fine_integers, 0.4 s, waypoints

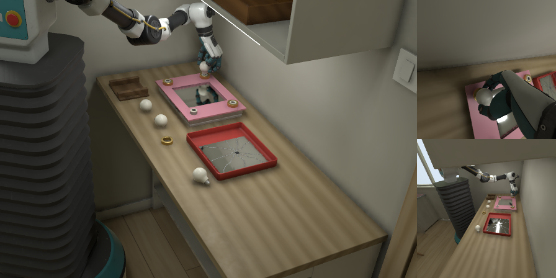R 516 -488 92, 7 37 -93, -17 -91 -38, 35, tips 14 23 124, 24 73 125, 6 73 125, -10 41 57, -21 40 52. Base. Camera -1412 -765 1033, 83 10 -55, 16 -98 6
51610,-48775,9216,-27417,2503,-467,3515,1446,2270,12404,2361,7306,12544,619,7265,12488,-971,4116,5686,-2145,4029,5201,0,0,0

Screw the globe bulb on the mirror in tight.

51717,-48753,9314,-26137,9161,-1757,3408,1407,2059,12402,2364,7506,12545,620,7377,12490,-979,4132,5648,-2107,4032,5205,5,13,4
